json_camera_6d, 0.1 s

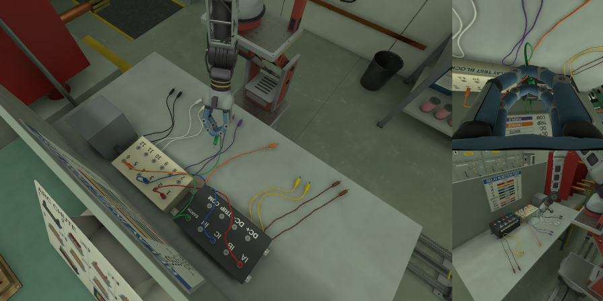R -34 -68 783, -10 82 56, 95 26 -20, 0, tips 18 -6 148, 18 4 144, -18 7 143, -18 -2 143. Base. Camera 830, 1 -45 -89
{"arm": {"position": [-0.034, -0.068, 0.783], "rotation": [0.305, -0.510, 0.804, 0.946, 0.256, -0.198], "gripper": 0.000, "thumb": [0.018, -0.006, 0.148], "index": [0.018, 0.004, 0.144], "middle": [-0.018, 0.007, 0.143], "ring": [-0.018, -0.002, 0.143]}, "base": [0.000, 0.000, 0.000]}

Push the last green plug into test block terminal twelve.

{"arm": {"position": [-0.052, -0.074, 0.781], "rotation": [0.447, -0.417, 0.792, 0.885, 0.337, -0.321], "gripper": 0.000, "thumb": [0.019, 0.031, 0.121], "index": [0.018, -0.038, 0.109], "middle": [-0.018, -0.031, 0.114], "ring": [-0.018, 0.035, 0.112]}, "base": [0.000, 0.000, 0.000]}
